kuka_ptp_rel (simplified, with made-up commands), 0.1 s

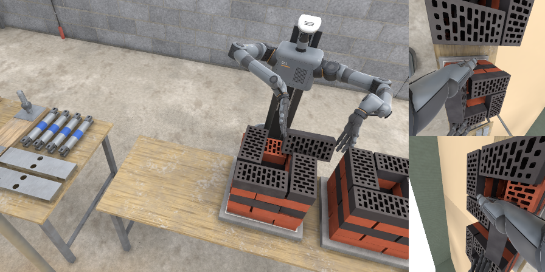R joints 102 51 -83 91 -120 27 13, 666 113 518, 46 87 19, 62 -16 -77, 28, tips 58 103 74, 33 143 97, 6 153 102, -23 154 82. L joints 60 89 -45 81 -67 57 -37, 685 328 502, 80 -60 -10, -2 -20 98, 28, tips 58 -103 74, 33 -142 97, 6 -153 101, -23 -151 88. Torso joints 557. Base. Camera 1827 82 1455, -65 -25 -72, -41 91 5

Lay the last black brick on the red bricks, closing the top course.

R: PTP_REL {A1 -0.46, A2 0.19, A3 0.19, A4 0.37, A5 -0.54, A6 0.04, A7 0.24}
R: GRIP(28.0)
R: SET_ring({ring_x 0.1, ring_y 1.0, ring_z -1.0})
L: PTP_REL {A1 -0.58, A2 0.09, A3 0.10, A4 0.01, A5 0.49, A6 -0.06, A7 -0.73}
L: GRIP(28.5)
L: SET_ring({ring_x 0.7, ring_y 1.6, ring_z 1.0})
